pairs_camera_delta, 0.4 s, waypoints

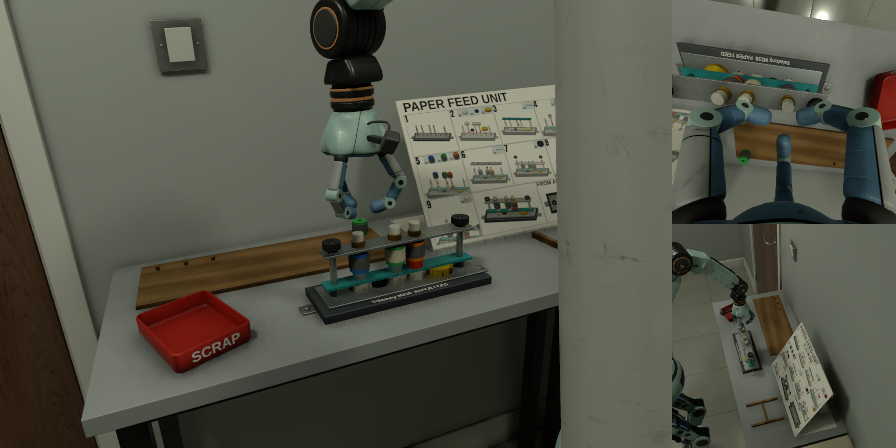R 34 -16 688, 8 94 34, -100 5 7, 31, tips 0 -24 133, 20 11 133, -20 12 133. Base. Camera 357, -7 -94 -34

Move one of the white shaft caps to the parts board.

position x=-2 y=+38 z=+9 rotation rx=-0.4 ry=-1.5 rz=-0.2 grip=+1 thumb thumb_x=+0 thumb_y=+0 thumb_z=+0 index index_x=+0 index_y=+0 index_z=+0 middle middle_x=+0 middle_y=+0 middle_z=+0 | base forward=+0 left=+0 turn_left=+0.0
